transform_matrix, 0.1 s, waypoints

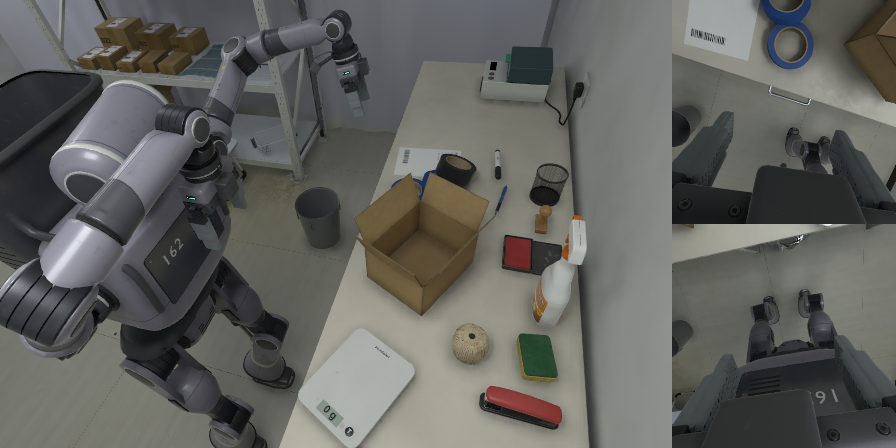R 279 -10 382, 0 0 -100, 0 -100 0, 94. L 378 538 302, 26 -8 -96, 14 -98 12, 94. Camera 691 -423 915, -29 62 -73, 94 31 -11
right matrix: 1.000 -0.001 -0.001 0.279 -0.001 -1.000 0.002 -0.010 -0.001 -0.002 -1.000 0.382; gripper: 0.094
left matrix: 0.955 0.143 0.258 0.378 0.169 -0.982 -0.082 0.538 0.242 0.122 -0.963 0.302; gripper: 0.094

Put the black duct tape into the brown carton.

right matrix: 1.000 -0.001 0.000 0.279 -0.001 -1.000 0.001 -0.010 0.000 -0.001 -1.000 0.382
left matrix: 0.940 0.073 0.332 0.378 0.125 -0.982 -0.139 0.601 0.316 0.172 -0.933 0.222
